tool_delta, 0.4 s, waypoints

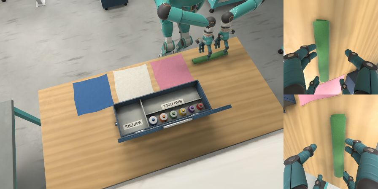R 440 1101 782, 10 92 -37, -26 38 89, 75, tips 0 -47 145, 12 45 146, -12 46 147. L 561 1100 820, 12 92 -38, 26 -39 -88, 75, tips 0 47 146, 12 -45 146, -12 -46 146. Base. Camera 1180, -2 92 39, 100 2 0

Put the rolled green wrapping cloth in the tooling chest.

R499508507455500500499t500500500i500500500m500500500 L500491507546499500501t500500500i500500500m500500500
